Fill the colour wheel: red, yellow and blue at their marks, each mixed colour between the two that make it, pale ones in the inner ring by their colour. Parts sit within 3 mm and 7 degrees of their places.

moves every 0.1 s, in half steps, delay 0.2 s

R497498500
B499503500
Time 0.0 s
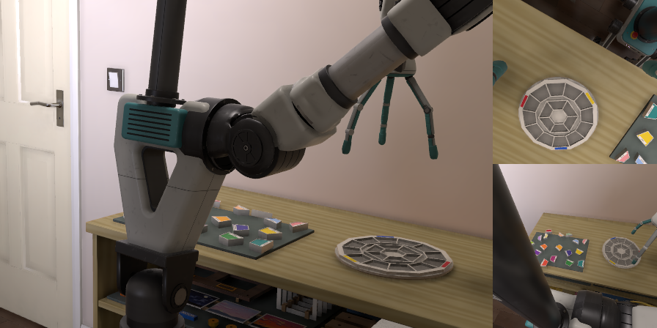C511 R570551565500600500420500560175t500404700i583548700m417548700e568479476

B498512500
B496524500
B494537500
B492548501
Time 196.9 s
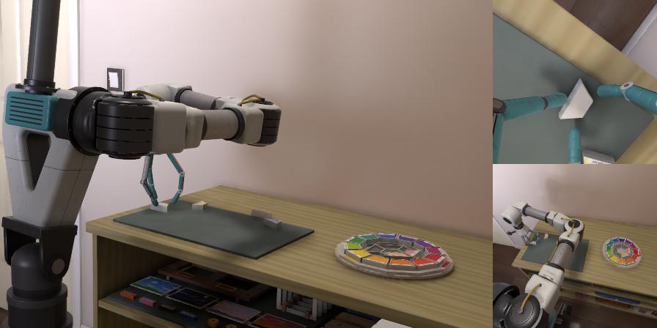C511 R443614684507599512551486585049t500482700i532519700m468518700e506547619

R496522496
R497520497
R499514499
hold
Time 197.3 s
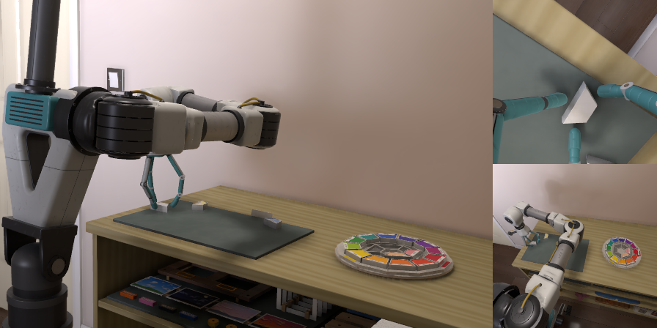C511 R442616683505600508552490585049t500482700i532519700m468518700e505549619

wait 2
R497498500
hold
Rt500504501i493496500m507496500
hold
Rt500504501i494496500
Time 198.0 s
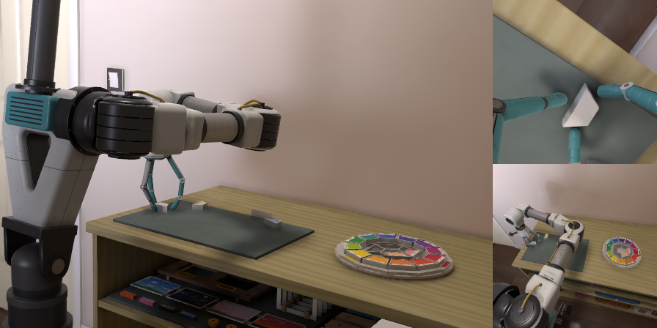C511 R442618683505600508552490585049t500482700i532519700m468518700e505550619

Rt500506500
Rt500507499
hold
Rt500504499
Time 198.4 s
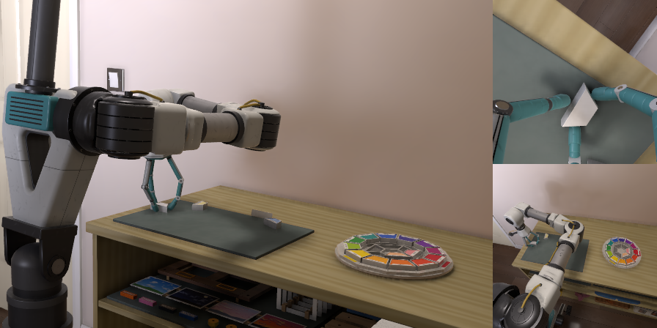C511 R442618683505600508552490585035t500488701i526515700m474515700e505550619

Rt500505498i498499499m502499499
Rt500506498i497499499m503498499
Rt500506498i497498499m504497499
Rt500506498i496497499m505496499
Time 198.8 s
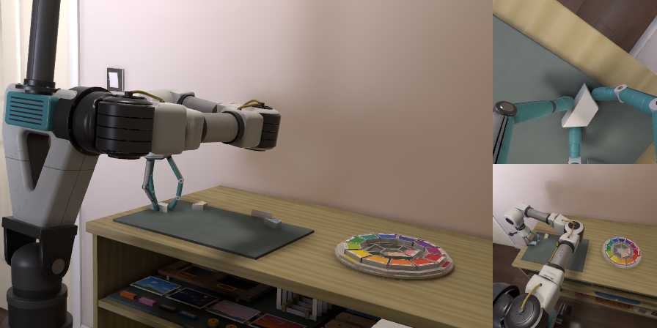C511 R442618683505600508552490585032t500493700i526515700m474515700e505550619

Ri496495498m505495499
Rt500504499i495494499m506494499
hold
hold
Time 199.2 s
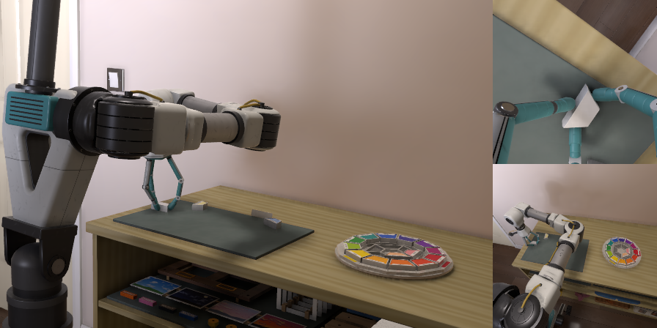C511 R442618683505600508552490585031t500494699i525516699m474515699e505550619

R497490500
R497482500
R497474500
R497472500
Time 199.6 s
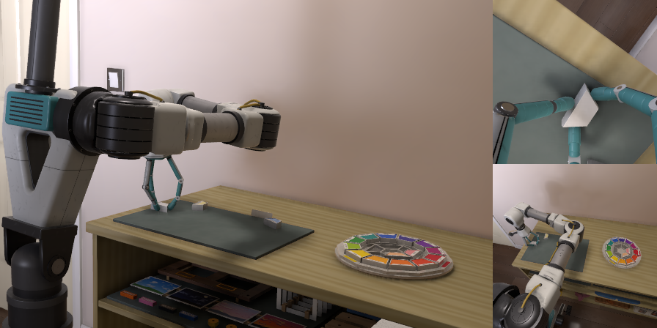C511 R442617683505600508552490585031t500493700i526514700m475514700e505550619

R497478500
hold
hold
hold
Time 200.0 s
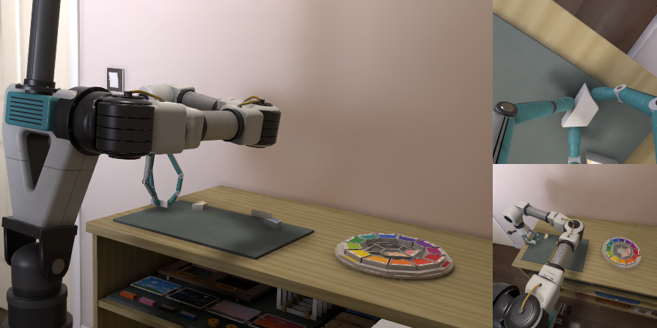C511 R442614683505600508552490585031t500493700i526514700m475514700e505548619

R499496499499502501500
R500496497498504504500
R503494497497512514500
R506494494495522524500
R507492493495532535500
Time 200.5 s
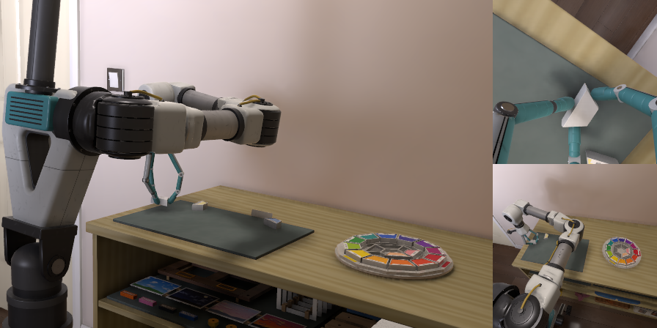C511 R442613683504600508553491584031t500493700i526514700m475514700e505547619

R510490490493540542500
R513492488492544546500
R514492489490546548500
R513494488490548548500
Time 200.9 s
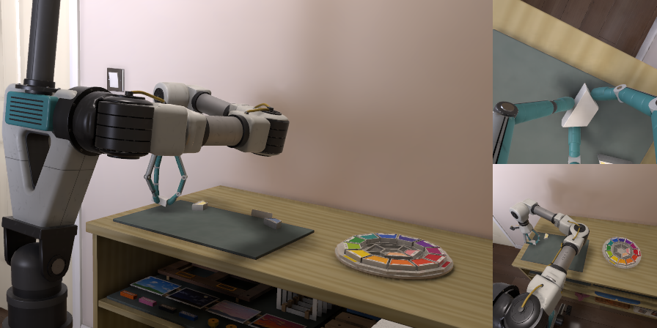C511 R443612682488599506566504575031t500493700i526514700m475514700e511553613

R513496488490548548500
R513498485492548549500
R513500485492546549500
R515502483492546549500
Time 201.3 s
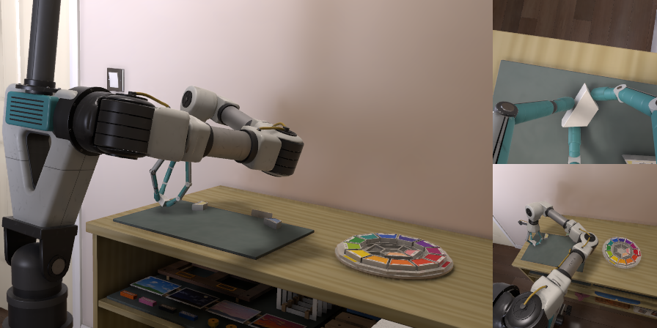C511 R444611680460591508580531551031t500493700i526514700m475514700e519565599

R513502485492546549500
R513504482492546549500
R513506482492546549500
R512508480490548548500
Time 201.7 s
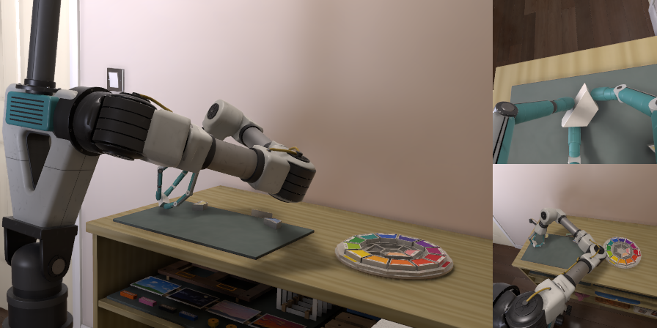C511 R445610678441579516579553531031t500493700i526514700m475514700e523573588

R510510482490548548500
R509510480492548549500
R509512480492546549500
R509514480492546549500
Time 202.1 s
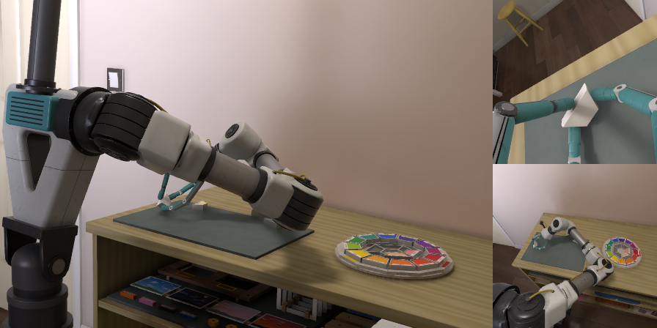C511 R446610676428562530567574507031t500493700i526514700m475514700e525584571

R508514479492544546500
R505514482493538539500
R503510486495528530500
R500504492497518520500
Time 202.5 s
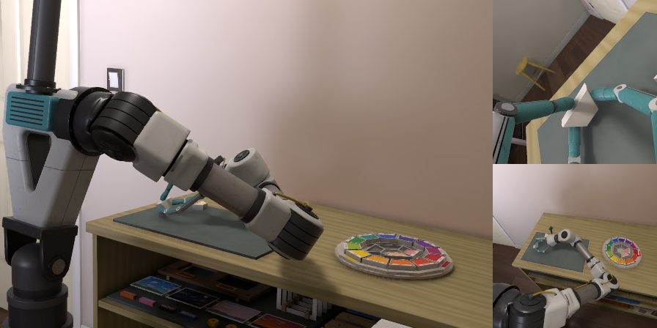C511 R448611674423543548542590488031t500493700i526514700m475514700e523594554

hold
R496500498500504506500
R497498500
hold
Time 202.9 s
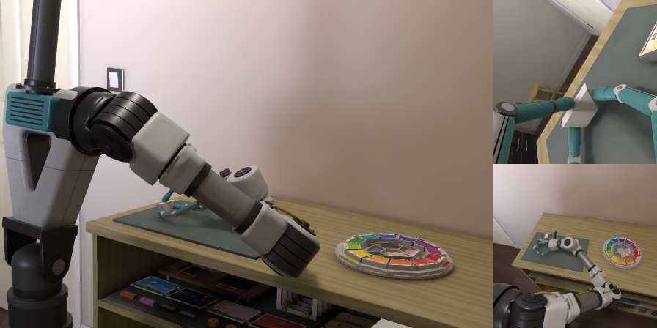C511 R448612673425533557527594481031t500493700i526514700m475514700e520598545

hold
hold
R497504500
R497508500
R497510500
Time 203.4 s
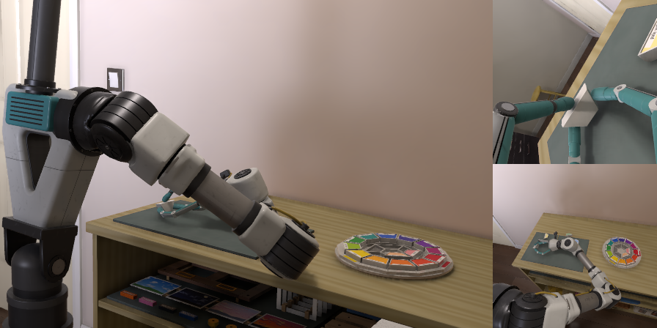C511 R449612673425532557526595481031t500493700i526514700m475514700e520598544

R497508500
hold
hold
hold
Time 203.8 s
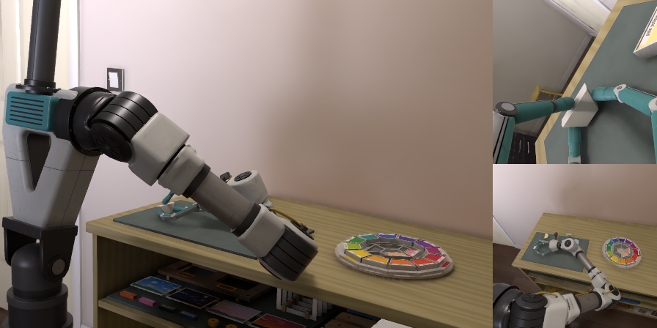C511 R448614673425532557526595481031t500493700i526514700m475514700e519599544

Rt500497499i505503500m495503500
Ri507504500m493504500
Rt500497499
Rt500495500i503502500m497502500
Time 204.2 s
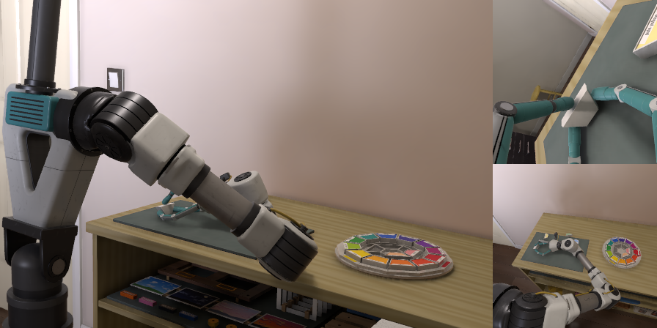C511 R448614673425532557526595481034t500492699i527515700m473515700e519599544

Rt500494500i499500500m500501500
Rt500493501i499500500m501500500
hold
hold
